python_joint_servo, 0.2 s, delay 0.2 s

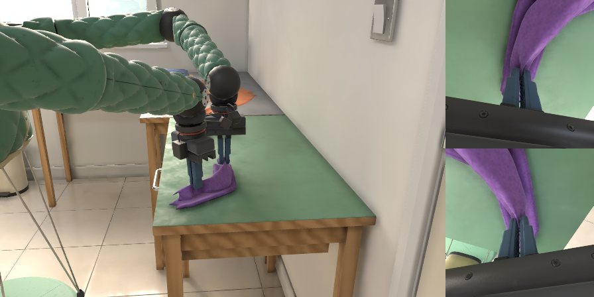R joints 106 54 -117 121 88 -70 31, 670 -243 827, 6 4 -100, 56 -83 0, 4. L joints 97 18 -106 97 96 -72 -13, 748 -102 826, 0 -7 -100, -100 -1 0, 4. Torso joints 554. Base. Camera 671 -1067 1220, 7 93 -35, 100 -8 0
right.servo_j([1.846, 0.949, -2.034, 2.106, 1.541, -1.226, 0.537])
right.gripper.move(0.004)
left.servo_j([1.695, 0.322, -1.842, 1.693, 1.667, -1.254, -0.220])
left.gripper.move(0.004)
torso.move(0.554)
base.move(0.000, 0.000, 0.000)

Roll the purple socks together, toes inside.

right.servo_j([1.822, 0.945, -2.047, 2.107, 1.510, -1.203, 0.549])
right.gripper.move(0.006)
left.servo_j([1.675, 0.320, -1.855, 1.695, 1.646, -1.235, -0.213])
left.gripper.move(0.006)
torso.move(0.557)
base.move(0.000, 0.000, 0.001)
